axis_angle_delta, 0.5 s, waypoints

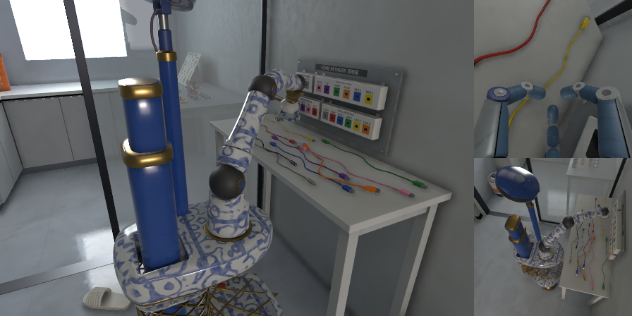R 562 463 49, 18 59 -79, 94 13 31, 27, tips 0 -21 133, 18 11 133, -19 11 133. Base. Camera -236 -756 443, 37 84 -39, 91 -40 -1

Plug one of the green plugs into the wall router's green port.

position: -0.4 -0.2 0.3; rotation: -0.23 0.24 -0.94 0.1; gripper: 2.6; thumb: 0.0 0.2 0.0; index: -0.1 -0.1 0.0; middle: 0.1 0.0 0.0
base: 0.0 0.0 0.0
